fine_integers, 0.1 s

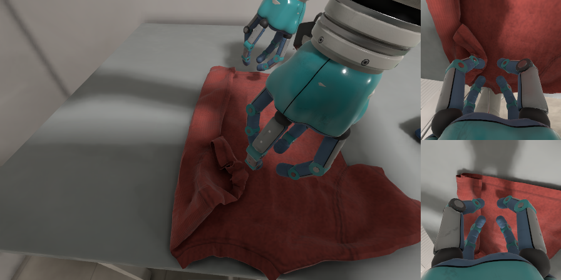R 569 -97 62, 10 34 -94, -76 -58 -29, 31, tips 0 -23 123, 22 0 123, 0 22 123, -22 0 123. L 301 -73 69, 2 21 -98, 62 -77 -15, 32, tips 0 23 123, 22 0 123, 0 -22 123, -22 0 123. Base. Head 0 48. Camera 156 0 254, 67 0 -74, 0 -100 0
56920,-9665,6165,-25147,11994,782,3149,0,-2275,12304,2232,0,12331,0,2214,12312,-2180,0,12330,30059,-7304,6920,-27813,-9599,-1381,3164,0,2281,12337,2194,0,12302,0,-2222,12306,-2209,0,12287,0,0,0,3,8362

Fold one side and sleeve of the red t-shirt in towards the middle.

56112,-11556,7780,-25842,12394,255,3451,0,-2393,12302,2401,0,12334,0,2414,12315,-2340,0,12332,30048,-7180,8675,-28442,-9828,-1052,3443,0,2401,12335,2329,0,12307,0,-2397,12310,-2380,0,12290,-2,-2,3,4,8345
